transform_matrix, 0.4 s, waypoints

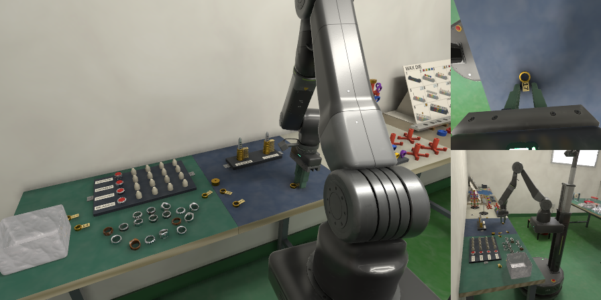R 467 -126 815, 0 9 -100, 100 3 0, 24. Base. Camera -218 316 1358, 86 -22 -47, -27 -96 -3
matrix: -0.033 0.999 -0.002 0.467 0.996 0.033 0.087 -0.126 0.087 0.001 -0.996 0.815; gripper: 0.024
base: 0.000 0.000 0.000

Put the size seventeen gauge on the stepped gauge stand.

matrix: -0.042 0.999 -0.001 0.468 0.995 0.042 0.086 -0.126 0.086 0.003 -0.996 0.815; gripper: 0.004
base: 0.000 -0.001 0.000
